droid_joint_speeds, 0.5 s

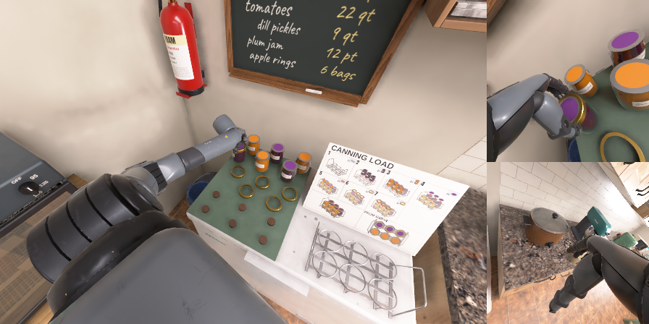R joints 75 134 -76 115 -90 57 -140, 427 -501 443, 2 -1 -100, 82 -57 2, 96, tips 17 -13 122, 29 106 123, 6 107 125, -18 107 121. L joints 13 49 -17 77 31 -49 33, 605 500 105, 0 2 -100, -95 -33 -1, 64, tips 18 -7 123, 27 -88 125, 6 -88 124, -14 -43 56. Torso joints 839. Base. Camera 107 48 741, 51 43 -75, 65 -76 0

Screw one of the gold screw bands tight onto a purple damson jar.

[0.00, -0.01, 0.01, 0.00, -0.01, 0.01, 0.01, 0.00, 0.000, 0.000, 0.000, 0.000, 0.000, 0.000, 0.000, 0.000, 0.000, 0.000, 0.000, 0.000, 0.44, 0.15, -0.09, -0.66, 1.73, -0.19, -2.58, 0.49, -0.002, -0.002, 0.000, 0.000, 0.000, 0.000, 0.000, 0.000, 0.000, 0.000, 0.000, 0.000, 0.000, 0.000, 0.000, -0.002]
